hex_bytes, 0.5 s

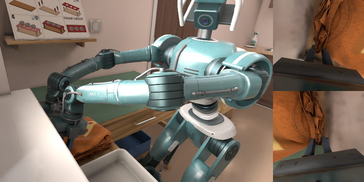R -320 447 578, -22 95 -21, -70 -31 -65, 24. L -223 446 472, -23 95 -22, 70 32 64, 24. Base. Camera 516, 3 39 92, 100 -7 0

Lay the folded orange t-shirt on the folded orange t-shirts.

7F88547F77D17FD816C857F77AC7F38387F2808C90800800800
